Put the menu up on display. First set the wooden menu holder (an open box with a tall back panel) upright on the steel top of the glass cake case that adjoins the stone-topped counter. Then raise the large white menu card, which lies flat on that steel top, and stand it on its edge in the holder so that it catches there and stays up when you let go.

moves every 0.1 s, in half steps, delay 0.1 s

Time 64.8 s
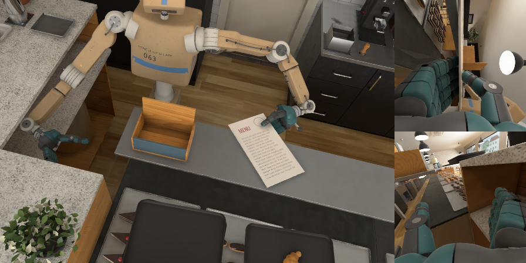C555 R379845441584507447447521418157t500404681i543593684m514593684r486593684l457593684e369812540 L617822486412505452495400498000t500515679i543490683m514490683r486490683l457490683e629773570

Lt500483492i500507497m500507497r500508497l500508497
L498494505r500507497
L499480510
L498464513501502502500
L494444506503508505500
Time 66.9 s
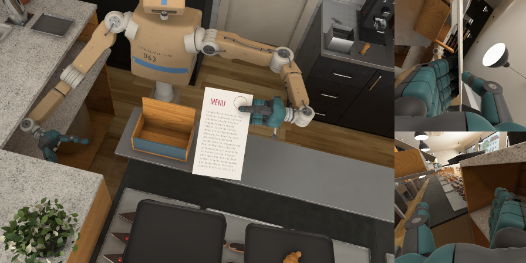C555 R379845441584507447447521418157t500404681i543593684m514593684r486593684l457593684e368812540 L571760460400497505499418443000t500515679i543490683m514490683r486490683l457490683e625760540

L435420490512506498500
L437418493512504498500
L439416497512504498500
L440414503512504498500
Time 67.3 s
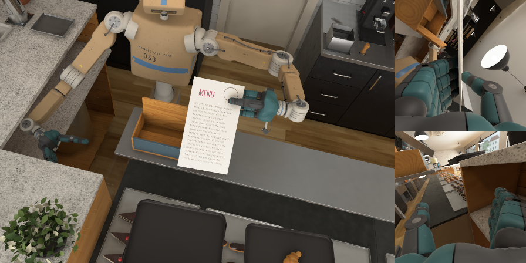C555 R379845441584507447447521418157t500404681i543593684m514593684r486593684l457593684e368813540 L559745457400500510494424435000t500515679i543490683m514490683r486490683l457490683e624759534

L440414507515504499500
L440416512517504498500
L439418517519504497500
L434424520523504497500
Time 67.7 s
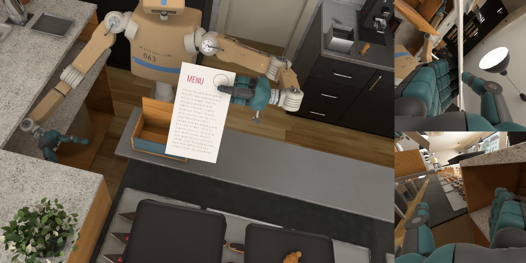C555 R379845441584507447447521418157t500404681i543593684m514593684r486593684l457593684e368813540 L545724458401502515487435425000t500515679i543490683m514490683r486490683l457490683e619759523

L428434523528506496500
L427452524531506494500
L427468521532506492500
L432482521530506493500
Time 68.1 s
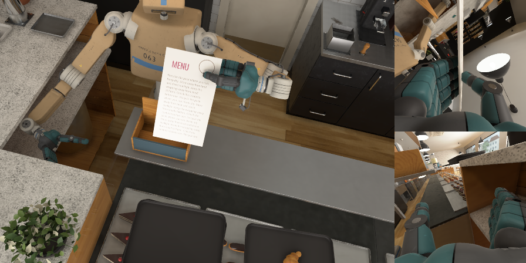C555 R379845441584507447447521418157t500404681i543593684m514593684r486593684l457593684e368813540 L530714462402504520481452415000t500515679i543490683m514490683r486490683l457490683e614761515

L436492521528504494500
L446500518524502494500
L457502517519502494500
L470502512514502497500
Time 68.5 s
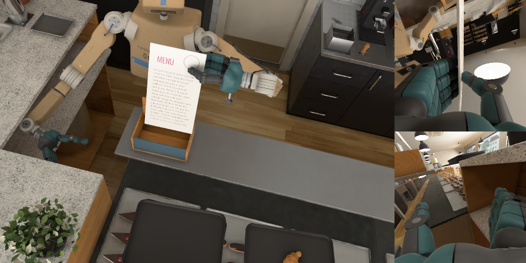C555 R378845441584507447447521418157t500404681i543593684m514593684r486593684l457593684e368813541 L516713465403506525475473407000t500515679i543490683m514490683r486490683l457491683e606765504

L480502509511502499500t500484493i500507497m500507497
L489502506
hold
L503498505
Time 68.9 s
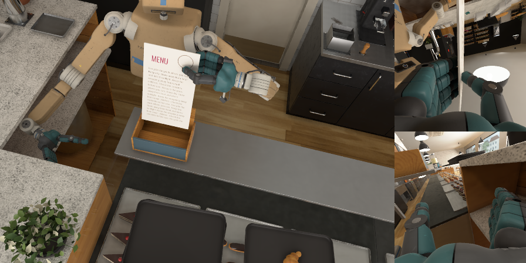C555 R378845441584507447447521418157t500404681i543593684m514593684r486593684l457593684e368813541 L513714466404505526474478406000t500515679i543491683m514491683r486491683l457491683e605767503

hold
hold
hold
hold
L503498505
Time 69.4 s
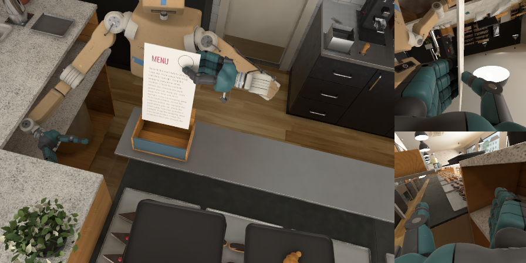C555 R378845441584507447447521418157t500404681i543593684m514593684r486593684l457593684e368813541 L513714466403505526474478406000t500515679i543491683m514491683r486491683l457491683e605767503

L504498507
hold
hold
hold
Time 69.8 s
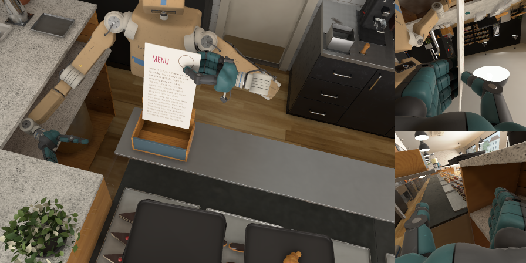C555 R379845441585507447447521418157t500404681i543593684m514593684r486593684l457593684e368813541 L514714466403505526474478406000t500515679i543491683m514491683r486491683l457491683e605766504

L496524509504500500500
L493550513507500501500
L496560514509502500500
L500558512508502498500
